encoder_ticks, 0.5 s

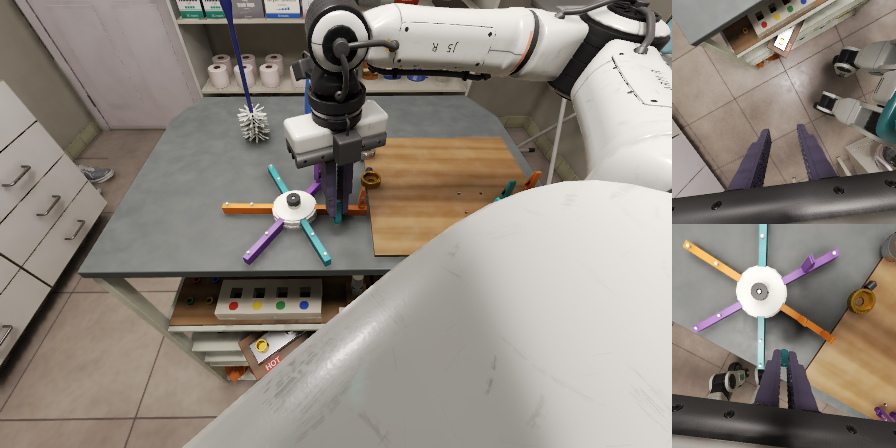R joints 90 66 -84 121 -87 95 -106, 382 -285 87, 0 0 -100, -33 -94 0, 10. L joints 101 48 -78 120 107 -103 14, 359 180 178, 0 0 -100, -88 -48 0, 40. Torso joints 371. Base. Head -42 50. Camera 127 -51 456, 47 -43 -77, -67 -74 0
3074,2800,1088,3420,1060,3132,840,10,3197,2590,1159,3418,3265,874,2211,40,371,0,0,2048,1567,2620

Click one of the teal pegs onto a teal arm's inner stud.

3072,2703,1095,3372,1056,3133,822,0,3196,2591,1159,3418,3265,875,2210,40,371,0,0,2048,1569,2620
